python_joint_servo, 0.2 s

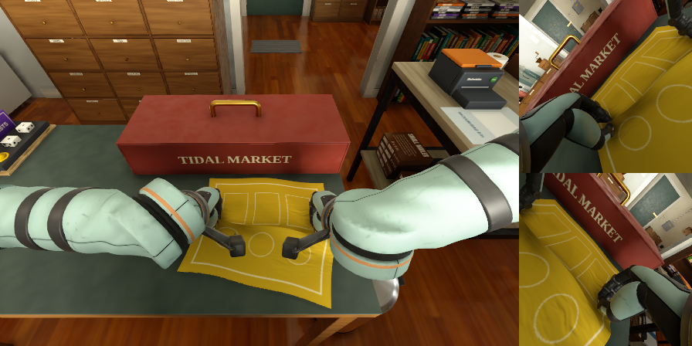R joints 128 58 -110 137 -153 86 -86, 483 -104 10, 2 0 -100, 100 -4 2, 1, tips 15 41 98, 17 50 102, 4 58 103. L joints 84 53 -61 134 85 -121 130, 491 86 10, 2 0 -100, -100 4 -2, 2, tips 15 -40 98, 18 -51 103, 3 -57 103. Torso joints 94. Base. Head 0 28. Camera 267 0 401, 66 0 -75, 0 -100 0
right.servo_j([2.236, 1.017, -1.926, 2.383, -2.668, 1.501, -1.506])
right.gripper.move(0.001)
right.move_thumb(0.015, 0.041, 0.098)
right.move_index(0.017, 0.050, 0.102)
right.move_middle(0.004, 0.058, 0.103)
left.servo_j([1.474, 0.933, -1.073, 2.334, 1.483, -2.110, 2.276])
left.gripper.move(0.002)
left.move_thumb(0.015, -0.040, 0.098)
left.move_index(0.018, -0.051, 0.103)
left.move_middle(0.003, -0.057, 0.103)
torso.move(0.094)
base.move(0.000, 0.000, 0.000)
head.move(0.002, 0.488)

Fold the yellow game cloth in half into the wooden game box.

right.servo_j([2.236, 1.018, -1.925, 2.382, -2.664, 1.499, -1.508])
right.gripper.move(0.030)
right.move_thumb(0.013, 0.018, 0.105)
right.move_index(0.018, 0.061, 0.106)
right.move_middle(0.004, 0.061, 0.106)
left.servo_j([1.475, 0.933, -1.073, 2.332, 1.484, -2.107, 2.273])
left.gripper.move(0.004)
left.move_thumb(0.014, -0.035, 0.101)
left.move_index(0.018, -0.052, 0.104)
left.move_middle(0.003, -0.054, 0.104)
